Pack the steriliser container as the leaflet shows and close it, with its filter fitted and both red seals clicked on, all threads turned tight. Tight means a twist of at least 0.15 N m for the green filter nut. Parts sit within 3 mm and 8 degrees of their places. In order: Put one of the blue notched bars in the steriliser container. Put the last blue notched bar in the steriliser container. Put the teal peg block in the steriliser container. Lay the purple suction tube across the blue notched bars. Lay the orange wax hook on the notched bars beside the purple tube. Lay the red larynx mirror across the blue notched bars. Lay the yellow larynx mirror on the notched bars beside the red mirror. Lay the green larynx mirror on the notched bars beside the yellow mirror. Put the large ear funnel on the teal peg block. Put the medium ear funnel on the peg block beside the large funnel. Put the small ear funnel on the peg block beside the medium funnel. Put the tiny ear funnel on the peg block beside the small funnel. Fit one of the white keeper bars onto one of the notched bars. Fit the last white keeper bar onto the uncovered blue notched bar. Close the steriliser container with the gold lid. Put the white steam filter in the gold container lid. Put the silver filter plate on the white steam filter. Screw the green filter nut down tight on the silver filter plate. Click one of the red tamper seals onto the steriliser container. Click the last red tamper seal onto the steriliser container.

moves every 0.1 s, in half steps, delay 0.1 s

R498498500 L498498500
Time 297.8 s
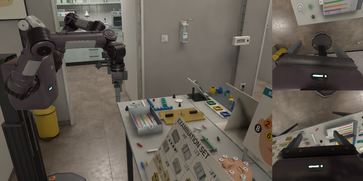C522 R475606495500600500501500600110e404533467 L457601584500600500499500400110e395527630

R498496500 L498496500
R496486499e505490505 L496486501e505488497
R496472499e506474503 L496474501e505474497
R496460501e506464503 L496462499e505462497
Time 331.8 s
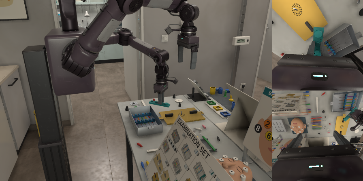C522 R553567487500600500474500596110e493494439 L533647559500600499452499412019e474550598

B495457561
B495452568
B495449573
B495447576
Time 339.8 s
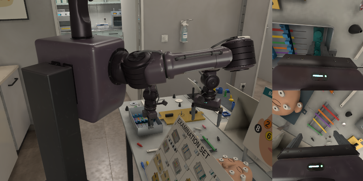C522 R579638482500600500417500556110e572539414 L516672525500600499520499402019e452566538

hold
hold
hold
L497498499
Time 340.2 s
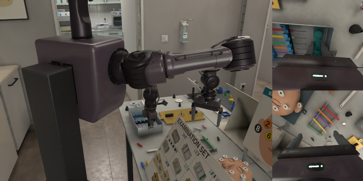C522 R579638482500600500417500556110e572539414 L515672525499600499520499402024e452566538

R493504499500492500460 L499490498
R487516499500474500460e503518507 L499474498
R480530500500456500460 L497448499
R473540498500442500460e504526514 L496416502
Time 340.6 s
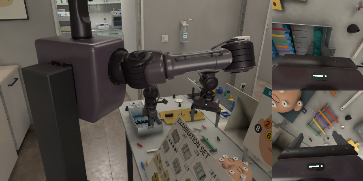C522 R577642482499600500408499540089e572541414 L516667525499600499520499402024e452563540

R468546501499434498460e504526515 L485404506
R468552501501430497460e502530521 L463414520
R472548501502440499460e502524519 L438438538
R478540501500460500465e502518519 L415464556
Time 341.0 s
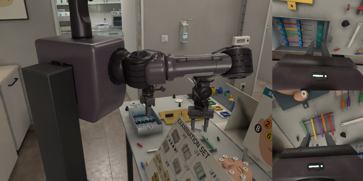C522 R571653482500600500400500492036e573547417 L509649530500600500520500402024e442552547

R487530501500480500500 L399480565500500500500
R493520499500492500500 L394486567
R497510499 L394486567e397478529
R499504498 L396486566
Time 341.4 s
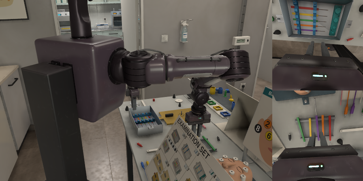C522 R569659482500600500402500482015e573549419 L487645545500600500520500402024e419547556

L396484566
L394484567
L394486567
L394488567e412488488
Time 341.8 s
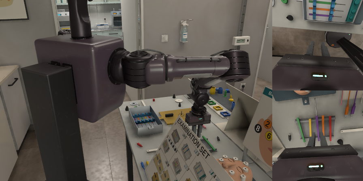C522 R569659482500600500402500482015e573549419 L464642559500600500520500402024e395545557

L396486566503500501500e414486482
L396484566e423494478
L404486561e431498477
L425488547e453500481
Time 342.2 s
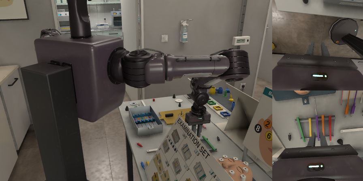C522 R569659482500600500402500482015e573549419 L442639574500600500519500402024e377543552

L447492534e476500489
R499498498 L469494520
L484496509
L494498501
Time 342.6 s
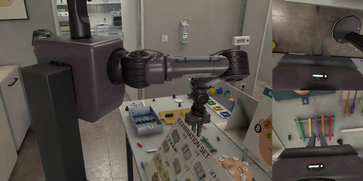C522 R569659482500600500402500482015e573549419 L434638580500600500519500402024e371543549

hold
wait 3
R501500497 L501498497
hold
R500500496 L501498497
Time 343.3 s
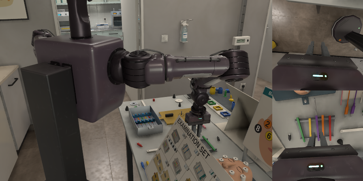C522 R569659482500600500402500482015e573549419 L434638580499600501520501402024e371543549

hold
hold
R497516499
R496534502
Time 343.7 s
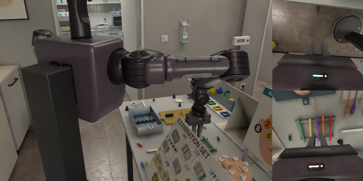C522 R569659482500600500402500482015e573550420 L434638579499600501520501402024e372543549

R498544501e498532516 L499500498
R500546500e498532516
R498540496
R499526498502500499500
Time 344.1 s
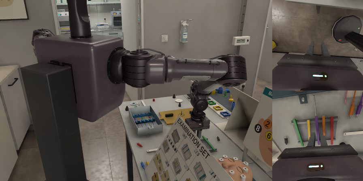C522 R569669482500600500402500482015e573556423 L434638579499600501520501402024e372543549

R497514499
R499508498
hold
hold
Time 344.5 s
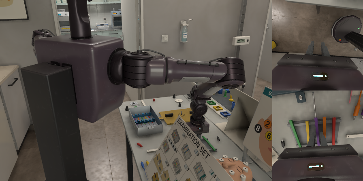C522 R569673482500600500402500482015e573557423 L434638579499600501520501402024e372543549

R497498499500500500485
hold
hold
hold
hold
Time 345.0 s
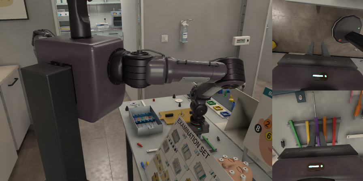C522 R569673482500600500402500482008e573557423 L434638579499600501520501402024e372543549

hold
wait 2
R499470498
R499440498
R494420502
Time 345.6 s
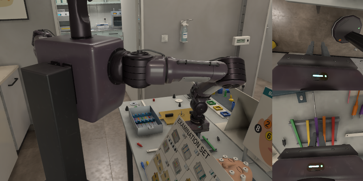C522 R569666483500600501402500482008e573554421 L434638580499600501520501402024e372543549

R485414511
R468432533e499472524
R452456555500498500500
R437476572498496501500
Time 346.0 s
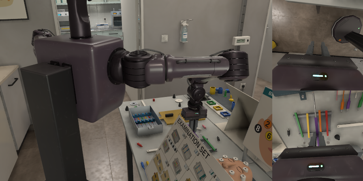C522 R563652490500600501402500482008e573549424 L434638579499600501520501402024e372543549

R430486580498496501500
R427488583500496500500
R426488582e472498597
R427488579503498501500e468498592
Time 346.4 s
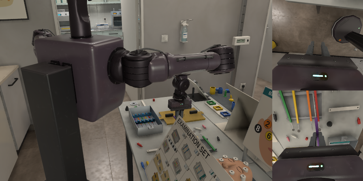C522 R547649508500600500402500479008e569549444 L434638580499600501520501402024e372543549

R431488577503496501500e463502586
R441490565
R458492549500498500500
R474494531
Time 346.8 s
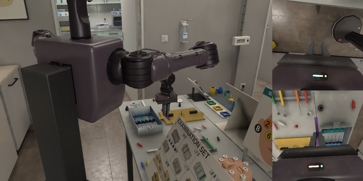C522 R535647523500600500403500477008e561549459 L434638580500600501520501402024e371543549

R486498513
R494498502
R499498498
hold
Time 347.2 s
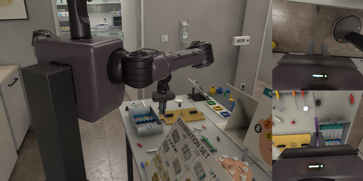C522 R533647525499600500403500477008e560550462 L434638579499600501520501402024e371543549

hold
hold
hold
hold
R502498495
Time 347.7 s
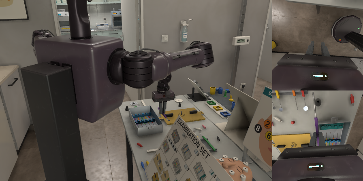C522 R533647525499600500403500477008e560550462 L434638580500600501520501402024e371543549

hold
hold
hold
B499504500
B497514499
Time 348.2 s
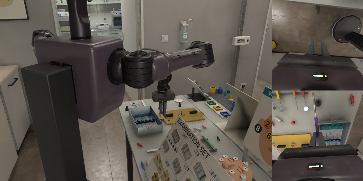C522 R533647525499600500403500477008e559550462 L434638580499600501520501402024e371543549

B494527497
B492538495
R488496503 B490544495
B490544496
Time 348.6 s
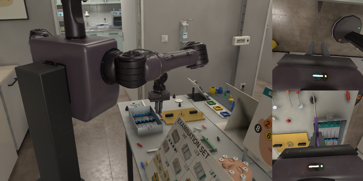C522 R522647529499600501402499478008e546550466 L424638584499600501518501402024e358543556

B492537497
B495525497
B497511498
hold
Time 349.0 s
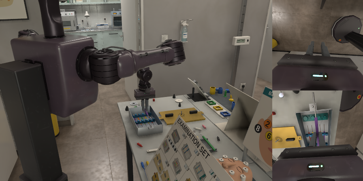C522 R507647535500600500402500479008e535550469 L409639591500600500518500402024e348543561

hold
hold
hold
hold
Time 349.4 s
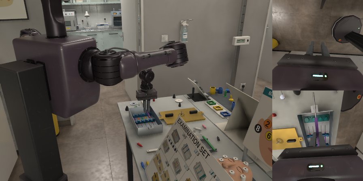C522 R510647533499600501402499479008e535550469 L412638589499600501517501402024e348543561

hold
hold
hold
hold
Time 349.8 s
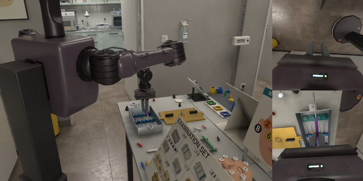C522 R509647534500600500402500479008e535550469 L411638590500600500518501402024e348543561

R485506520
R465514549
R452520572
R445524582
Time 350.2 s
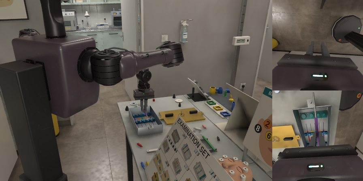C522 R505649541499600500402499479008e527553479 L411638590499600501518501402024e348543561

R451522571
R465516549502498499500
R483512525
R493510508
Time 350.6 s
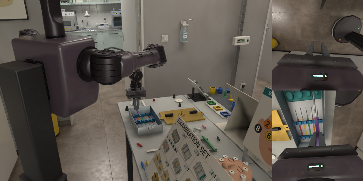C522 R495654556500600500402500478008e515557489 L411638590500600500518501402024e348543561

hold
hold
R501498497
hold
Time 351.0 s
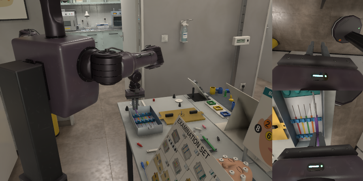C522 R494655556500600501402500478008e514557490 L411638590500600501517501402024e348543561

R501500497
R500510496500502500500
R500522496
R501528497
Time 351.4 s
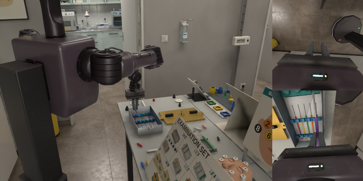C522 R494657556500600500402500479008e514559490 L411638590500600501518501402024e348543561

R499530498
R498530496
R498530496e482514508
R501526497
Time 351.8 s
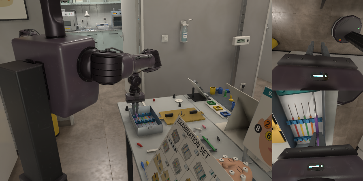C522 R494664556500600500402500479008e511563491 L411638590500600501518501402024e348543561

R500518496
R500510496
R500504496
R500502496
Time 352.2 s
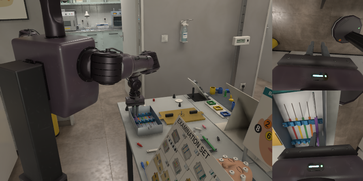C522 R494668557500600500402500479008e510564491 L411638590500600501518501402024e348543561

hold
hold
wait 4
R500500496
R500504496
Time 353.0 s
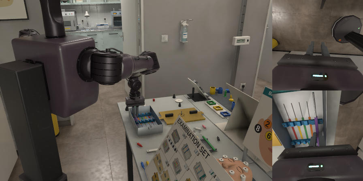C522 R494668556500600500402500479008e510564491 L411638590500600501518501402024e348543561

R500508496
R500510496
R500510496
R500510496
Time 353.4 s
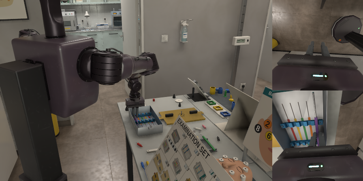C522 R494671556500600500402500479008e509566492 L411638590500600501518501402024e348543561

R500506496
hold
R501498497
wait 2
R500498496500500500510
R500498496500500500505
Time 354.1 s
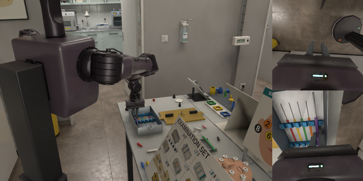C522 R494672556500600500402500479008e509567492 L411638590500600501518501402024e348543561

hold
hold
hold
R500488496
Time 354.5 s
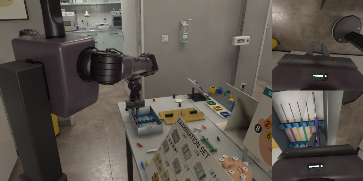C522 R494672556500600500402500479013e509567492 L411638590500600501518501402024e348543561

R500472496
R500444496
R500416496500502500503
R509412487
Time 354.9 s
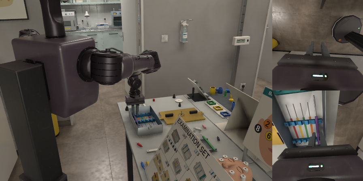C522 R494660556500600501402500479013e513560490 L411638590500600501518501402024e348543561

R525426469500500500500e540452477
R548454445
R566482426
R578500414
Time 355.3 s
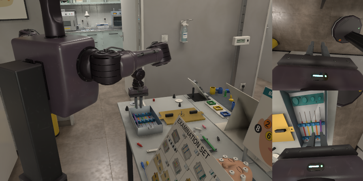C522 R504650546500600501402500480016e526553480 L411638590500600501518501402024e348543561

R581504413500502500500
R579504414e554492425
R578504414e545486425
R577504413
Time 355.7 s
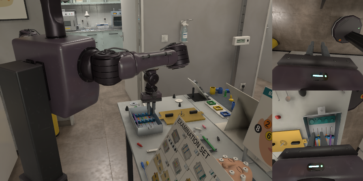C522 R521651528500600501402500480016e539551462 L411638590499600500517501402024e348544561

R579506414 L499498498
R581506413499502498500
R581506413
R579506414e514494424
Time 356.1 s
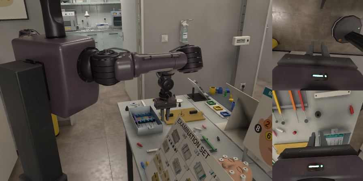C522 R539652509501600501402501481016e546550442 L411638590500600501518501402024e348543561

R579504412e507490429
R578504414498502501500
R577508417
R565514429
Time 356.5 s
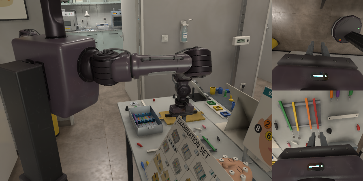C522 R556654490500600500402500482016e547549425 L411638590500600501518501402024e348543561

R545518449
R524518471
R507516490
R499510498
